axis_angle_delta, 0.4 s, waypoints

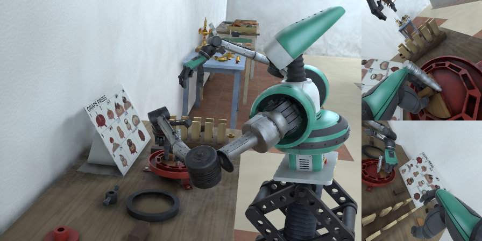R 544 -221 278, 2 3 -100, 63 78 4, 64, tips 15 7 124, 24 86 125, 6 87 125, -10 40 66, -22 39 60. L 486 124 76, 0 -3 -100, -30 96 -3, 17, tips 15 -27 124, 24 -59 126, 7 -59 126, -10 -43 56, -22 -42 51. Base. Camera -142 1408 697, 39 -86 -32, -91 -42 4

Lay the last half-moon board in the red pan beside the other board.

right position: 7.9 -2.3 -7.9; rotation: 0.12 -0.13 -0.98 14.9; gripper: 6.0; thumb: 0.0 0.2 0.0; index: 0.0 -0.3 0.0; middle: 0.0 -0.3 0.0; little: 0.0 0.0 0.1
left position: 0.0 0.2 1.4; gripper: 3.3; thumb: 0.0 0.5 0.0; index: -0.1 -1.2 -0.1; middle: 0.0 -1.1 0.0; ring: 0.0 0.3 0.6; little: 0.0 0.2 0.6
base: 0.0 0.0 0.0
